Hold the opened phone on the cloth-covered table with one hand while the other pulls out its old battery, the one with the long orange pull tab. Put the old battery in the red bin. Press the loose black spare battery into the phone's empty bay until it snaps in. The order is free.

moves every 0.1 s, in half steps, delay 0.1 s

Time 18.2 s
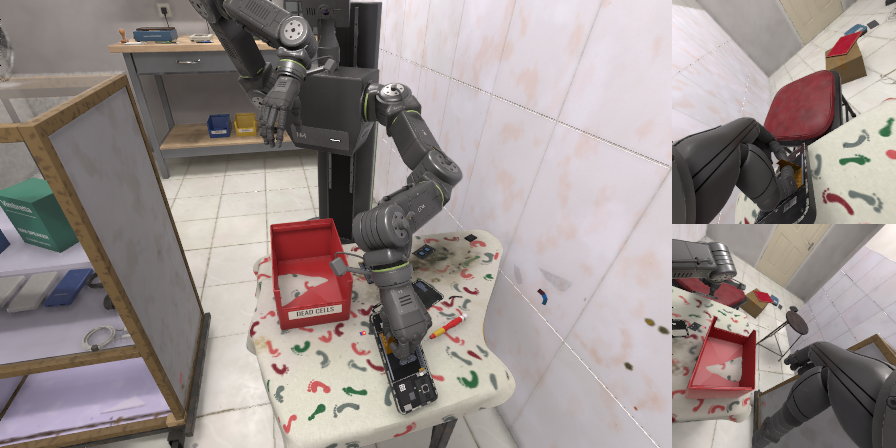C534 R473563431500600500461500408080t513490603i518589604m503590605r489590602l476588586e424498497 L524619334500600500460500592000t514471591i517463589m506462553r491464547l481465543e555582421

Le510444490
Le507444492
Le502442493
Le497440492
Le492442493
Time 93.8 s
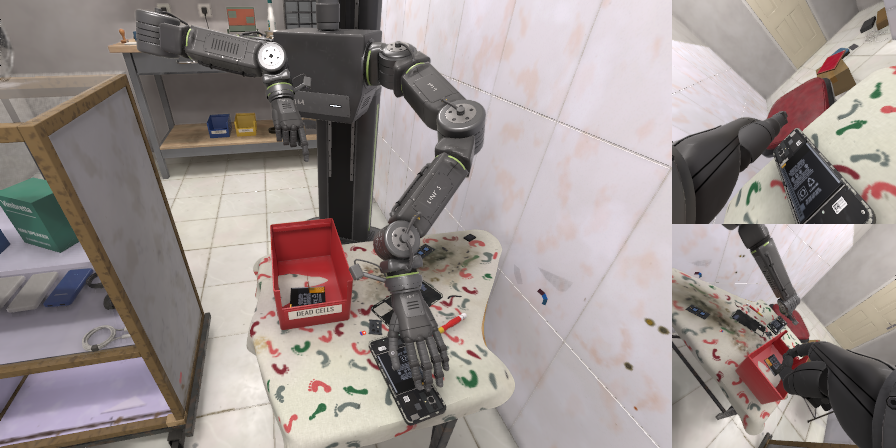C534 R475576441497600503538503408000t528565580i524592602m504534554r492531549l482532546e394518478 L531631340503599486477514596001t546423571i515408603m503411605r486401597l468409581e565557423

Lt478529495r503531458l508538465
Lt486518497i500508498
Lt494505497m500501496l503501490
Lt497502498i500505499r500500498l501500496
L499508506503502500500t498502498
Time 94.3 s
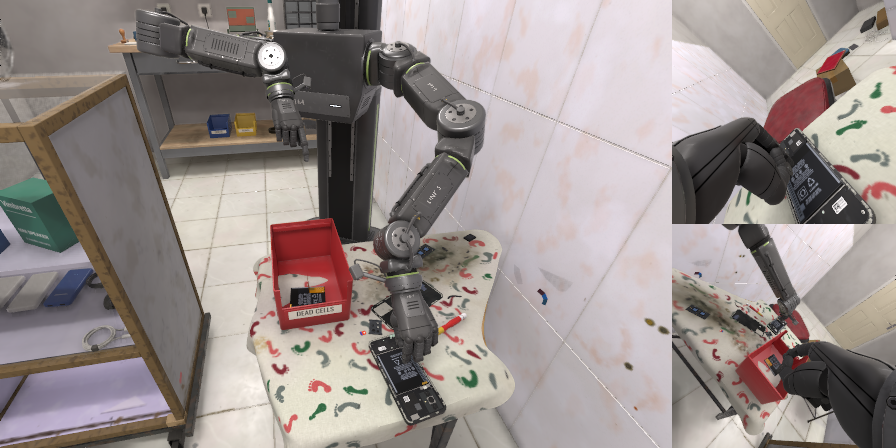C534 R475576441497600503538503408000t528565580i524592602m504534554r492531549l482532546e394518478 L531631340503599486477514596000t519461570i514456606m505463563r492466557l481467552e565557423

L499520508506506501500
L497528510506508501500
L497526510506510501500
L498518507
hold
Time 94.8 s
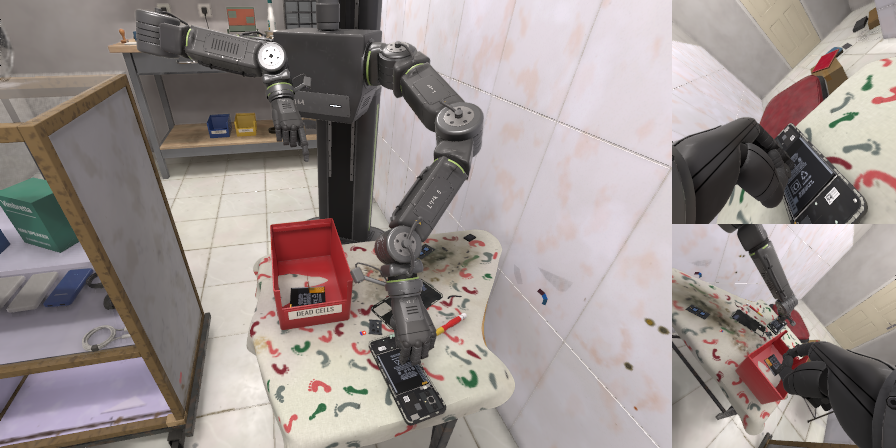C534 R475576441497600503538503408000t528565580i524592602m504534554r492531549l482532546e394518478 L531634341502599489480512597000t517463568i514460605m505464562r492466556l481467550e564558424

hold
L500498503
L500498503
hold
L500500503
L500506503
L498510501
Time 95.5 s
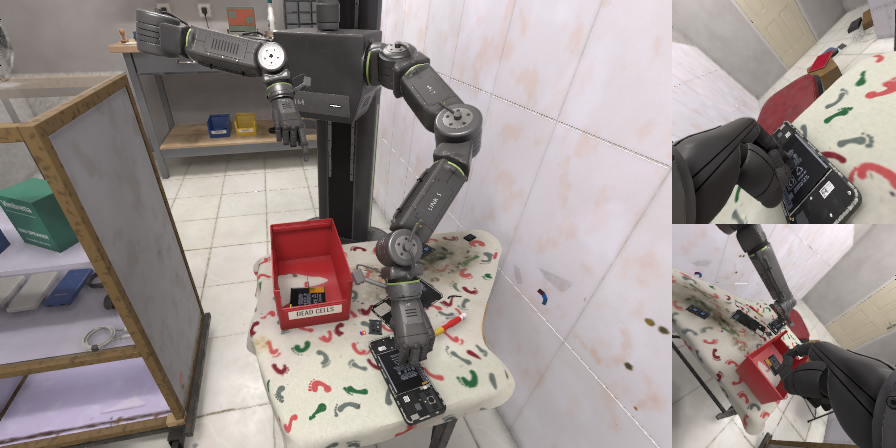C534 R475576441497600503538503408000t528565580i524592602m504534554r492531549l482532546e394518478 L530636341502599490482510598000t517463568i514460605m505464562r492466556l481467550e564559424

L498514501
L500516503
L500518503
L500520503
hold
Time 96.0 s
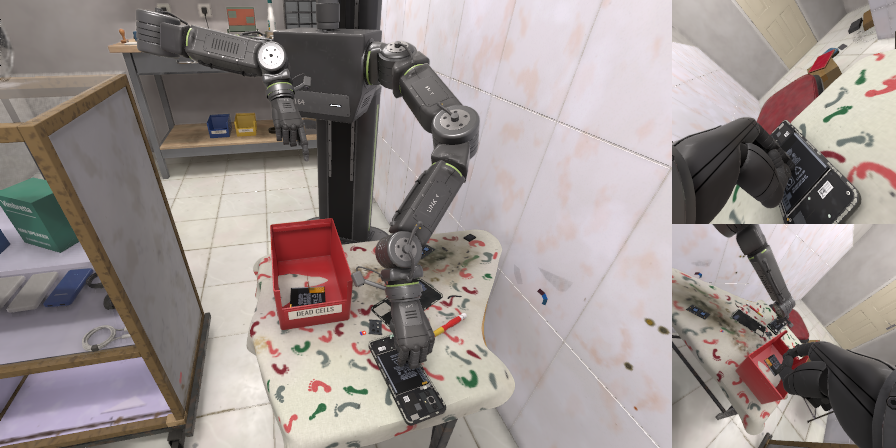C534 R475576441498600502538503408000t528565580i524592602m504534554r492531549l482532546e394518478 L530637341502599489482511598000t517463568i515461604m505464562r492466556l481467550e563560424

Li500498501
L499520506
Li499496501
hold
Li499497501
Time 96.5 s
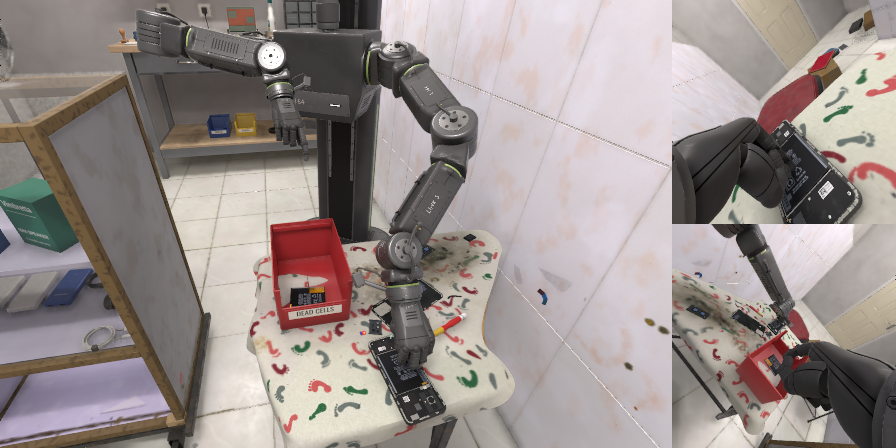C534 R475576441498600502538503408000t528565580i524592602m504534554r492531549l482532546e394518478 L530637341501599489482511598000t517463568i515462604m505464562r492466556l481467550e563560424

Li499494502
hold
Li499496501
Li499495501
L498504504
L498482504i499492502
L500452507
L504418512503500500500i499494502
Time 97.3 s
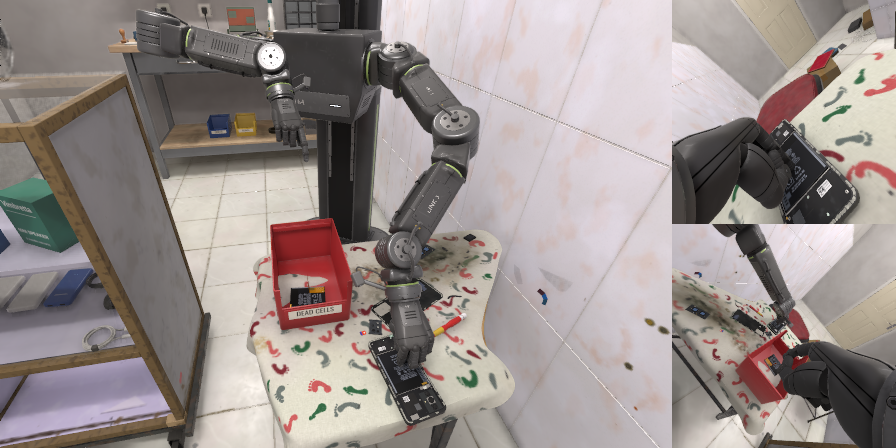C534 R475576441498600503538503408000t528565580i524592602m504534554r492531549l482532546e394518478 L530637341502599490482510598000t517463568i514460605m505464562r492466556l481467550e563560424

L508396524503500500500i500499500
L510392533504500499500i500501500
L513402538504500499500i500503499e552448513
L512414536506500501500e545454513
L511430534506500501500e538462514
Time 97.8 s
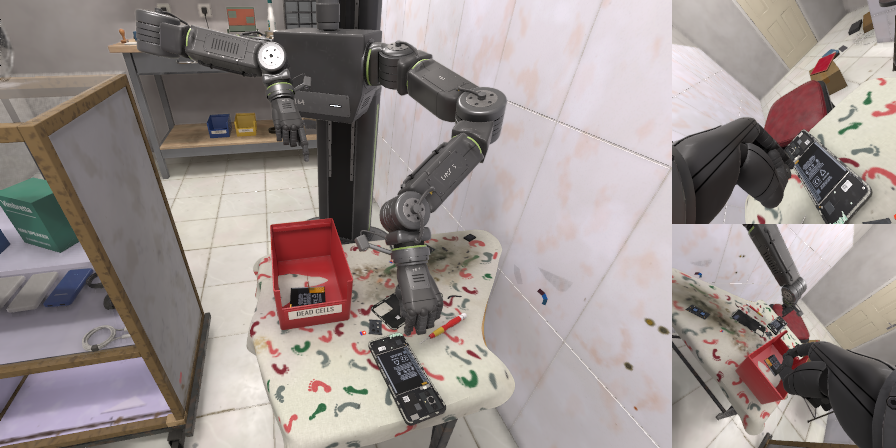C534 R475576441497600503538503408000t528565580i524592602m504534554r492531549l482532546e394518478 L532618346502600492482509598000t517463568i514459605m505464562r492466556l481467550e574551426

L509444528
L506462521
hold
hold
hold
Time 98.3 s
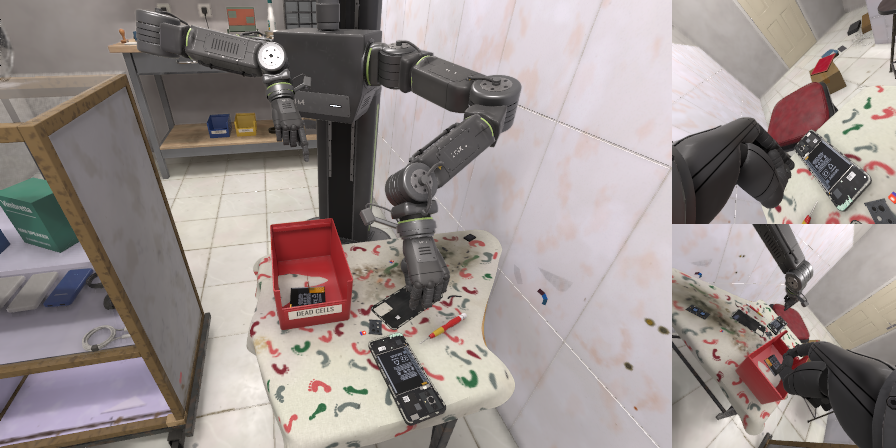C534 R475576441497600503538503408000t528565580i524592602m504534554r492531549l482532546e394518478 L534609350501600494482506598000t517463568i514460605m505464562r492466556l481467550e580545428

hold
Li500499500
Lt500500511i499489503m500500507r500501502
Lt498512529i500471504m499494523r499500517l501502508
Lt496535535i501459500m499472538r498487538l500495529
Lt496545523i503464496m498452533r498458543l497470540
Li504478496m498455518r499447527l494446526
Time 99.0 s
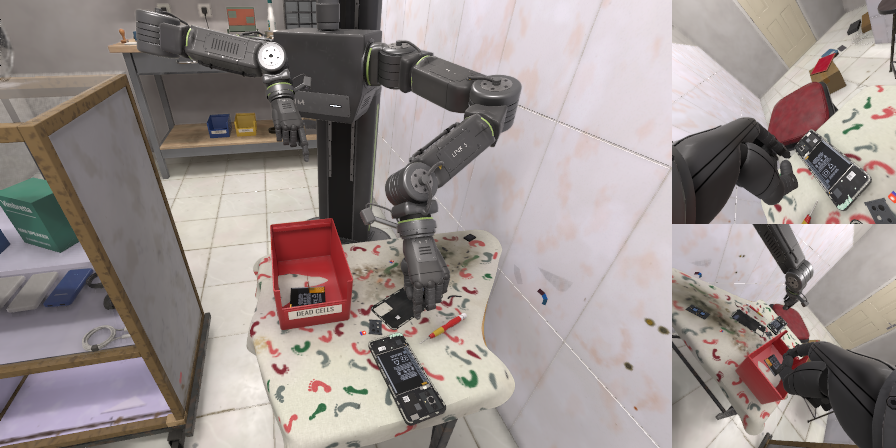C534 R475576441497600503538503408000t528565580i524592602m504534554r492531549l482532546e394518478 L534609350501600494482506598016t515474596i514433608m504457587r491467576l481470562e581545428

Lt499518499m501474503r500458507l497455507
Lt500507499m501489500r500482498l498476496
Lr500492499l500490496
Ll499494497
Rt500497503m500500501
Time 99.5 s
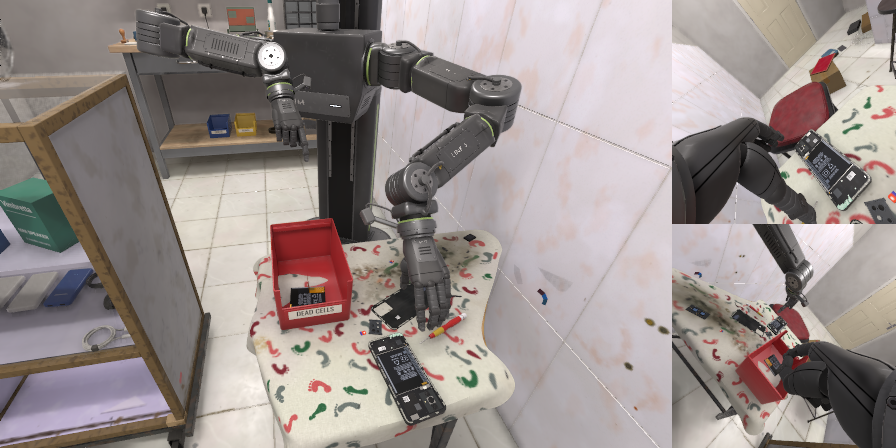C534 R475576441497600503538503408000t528565580i524592602m504534554r492531549l482532546e394518478 L534609350501600494482506598081t513510603i518411604m503411605r490411602l477414587e581545428

Rt498484516i498499501m500499514r500498507l500499502
Rt493455527i495498502m500513539r499501528l501497516
Rt489436521i494497502m499537547r498530550l499509537
Rt487442508m499554534r498555544l494540542
Rt490463497m499544513r499552523l494558523
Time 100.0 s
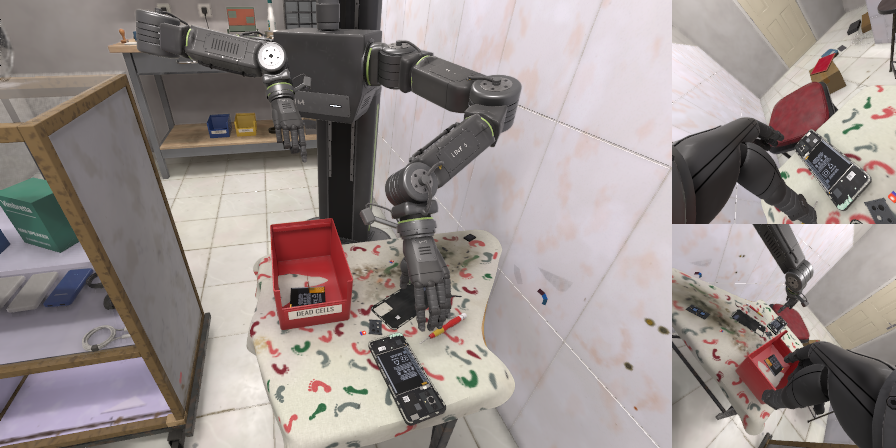C534 R475576441497600503538503408045t520515607i519591604m504555600r491543592l481532575e394518478 L534609350501600494482506598081t513510603i518411604m503410605r490410602l477413586e581545428

Rt495483496m500524501r499532503l497544503
Rr500514498
Rl500508496
hold
hold
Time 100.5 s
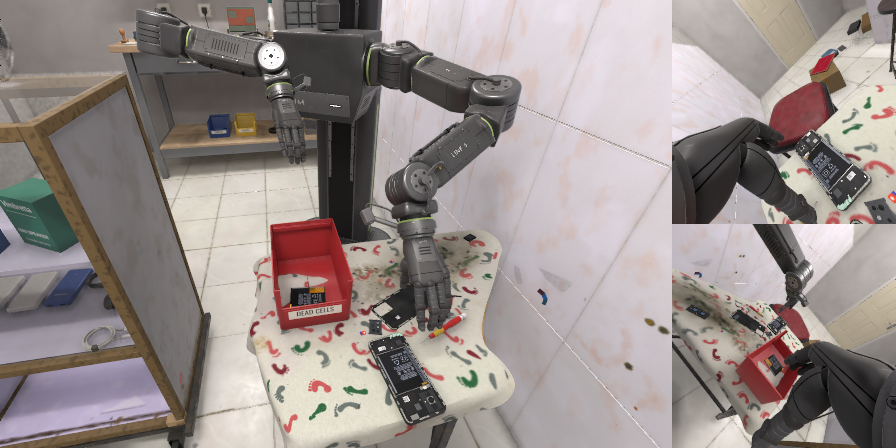C534 R475576441497600503538503408080t513489603i518589604m504589605r490589602l477586587e394518478 L534609350501600494482506598081t513510603i518411604m503410605r490410602l477413586e581545428

hold
hold
hold
hold
hold
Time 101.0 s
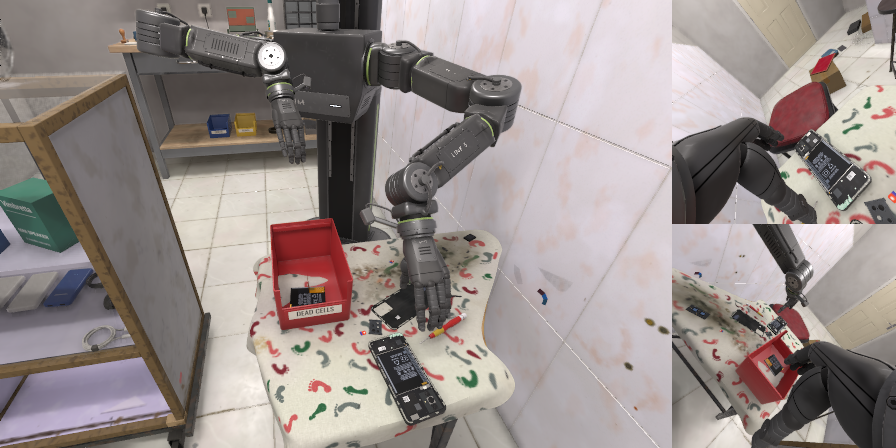C534 R475576441497600503538503408080t513489603i518589604m504589605r490590602l476588586e394518478 L534609350501600494482506598081t513510603i518411604m503410605r490410602l477413586e581545428

hold
hold
hold
hold
hold
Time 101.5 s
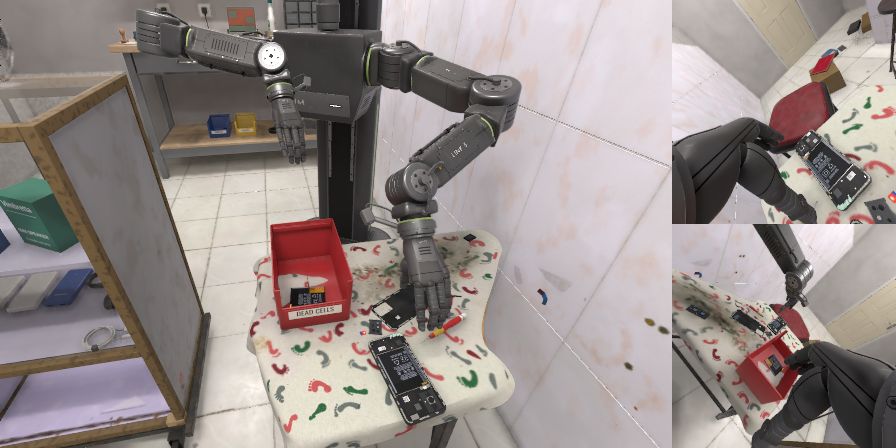C534 R475576441497600503538503408080t513489603i518589604m504589605r490590602l476588586e394518478 L534609350501600494482506598081t513510603i518411604m503410605r490410602l477413586e581545428

done
